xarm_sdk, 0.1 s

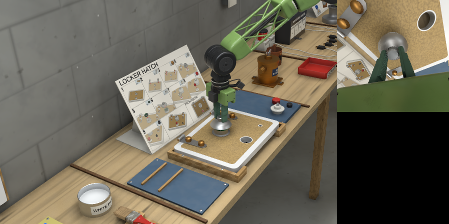R 1052 82 96, 0 0 -100, -33 94 0, 28. Base. Camera 1587 1500 979, -20 -85 -48, -96 27 -7
arm.set_servo_cartesian([1051.5, 82.5, 95.7, -179.9, -0.2, -160.9])
arm.set_gripper_position(232)
base.move(0.0, 0.0, 0.0)

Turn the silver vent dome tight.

arm.set_servo_cartesian([1051.5, 82.3, 95.8, -179.9, -0.2, -181.7])
arm.set_gripper_position(186)
base.move(0.1, 0.1, 0.0)
